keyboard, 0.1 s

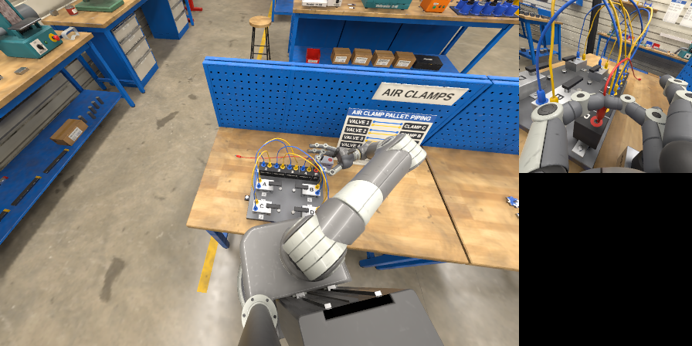R 296 762 515, -97 13 -21, -23 -19 95, 0, tips 0 -12 160, 30 93 177, 0 5 160, -30 94 177. Base. Camera 892, 0 85 52, 100 0 0

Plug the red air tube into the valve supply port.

> r2 s1 k1 j1 thumb 0 -2 2 index 0 -1 1 middle 0 4 4 ring 0 -1 1
